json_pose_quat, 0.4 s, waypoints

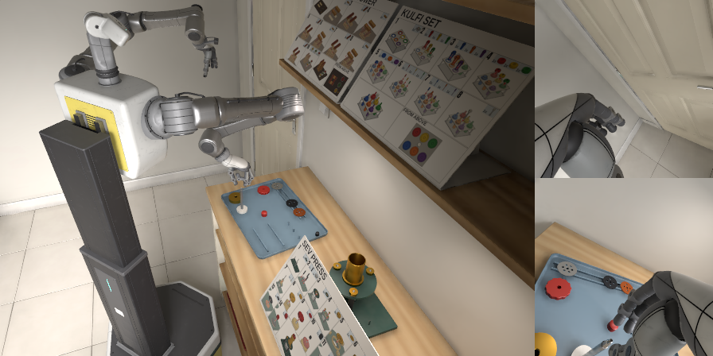R 363 -260 163, 0 0 -100, 52 -86 0, 22, tips 15 31 134, 26 70 136, 7 70 135, -11 43 71. L 661 83 488, 0 0 -100, -94 -35 0, 104, tips 9 10 133, 25 -112 135, 6 -113 135, -11 -113 131. Base. Camera -654 -960 1083, 70 40 -59, 49 -87 1
{"right": {"position": [0.363, -0.260, 0.163], "rotation": [0.000, -0.964, -0.267, -0.001], "gripper": 0.022, "thumb": [0.015, 0.031, 0.134], "index": [0.026, 0.070, 0.136], "middle": [0.007, 0.070, 0.135], "ring": [-0.011, 0.043, 0.071]}, "left": {"position": [0.661, 0.083, 0.488], "rotation": [0.000, 0.820, -0.572, -0.001], "gripper": 0.104, "thumb": [0.009, 0.010, 0.133], "index": [0.025, -0.112, 0.135], "middle": [0.006, -0.113, 0.135], "ring": [-0.011, -0.113, 0.131]}, "base": [0.000, 0.000, 0.000]}

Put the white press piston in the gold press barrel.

{"right": {"position": [0.364, -0.260, 0.113], "gripper": 0.023, "index": [0.025, 0.070, 0.135]}, "left": {"position": [0.661, 0.082, 0.488]}}
